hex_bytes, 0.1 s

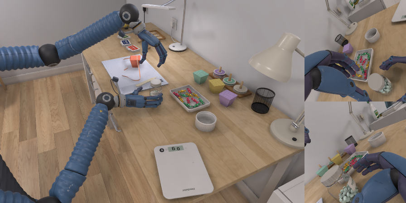R -10 630 915, 56 21 80, 82 -1 -57, 107, tips 15 -19 141, 23 103 142, 6 102 142, -10 103 137. L -11 487 959, 0 100 0, -95 0 32, 77, tips 15 5 142, 23 -88 142, 6 -88 142, -10 -89 137. Camera 680, 0 60 80, 100 0 0

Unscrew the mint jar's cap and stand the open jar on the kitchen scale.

8057EC8BE80080080026980080D7FE8007ED8008007EA8008007EA8008087E381E7FF8018BA558800800800800800800800800800800800800
